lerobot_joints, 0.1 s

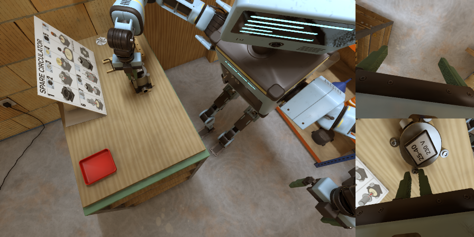R joints 151 54 -118 103 -70 87 164, 490 -313 155, -1 0 -100, -86 51 1, 17. L joints 59 114 -13 121 119 -98 24, 307 463 231, 0 0 -100, 0 100 0, 110. Torso joints 409. Base. Camera 646 215 838, -26 -32 -91, -81 59 3
{"right_j1.pos": 151.0, "right_j2.pos": 54.0, "right_j3.pos": -118.0, "right_j4.pos": 103.4, "right_j5.pos": -70.5, "right_j6.pos": 86.7, "right_j7.pos": 164.4, "right_grip.pos": 15, "left_j1.pos": 59.2, "left_j2.pos": 113.6, "left_j3.pos": -12.6, "left_j4.pos": 120.9, "left_j5.pos": 118.5, "left_j6.pos": -97.7, "left_j7.pos": 23.5, "left_grip.pos": 100, "t1.pos": 408.6, "forward.pos": 0.0, "left.pos": 0.0, "turn_left.pos": 0.0}

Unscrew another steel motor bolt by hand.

{"right_j1.pos": 150.1, "right_j2.pos": 54.3, "right_j3.pos": -118.3, "right_j4.pos": 104.0, "right_j5.pos": -71.3, "right_j6.pos": 85.7, "right_j7.pos": 164.7, "right_grip.pos": 15, "left_j1.pos": 59.2, "left_j2.pos": 113.6, "left_j3.pos": -12.6, "left_j4.pos": 120.9, "left_j5.pos": 118.5, "left_j6.pos": -97.7, "left_j7.pos": 23.5, "left_grip.pos": 100, "t1.pos": 408.6, "forward.pos": 0.1, "left.pos": -0.1, "turn_left.pos": 0.0}
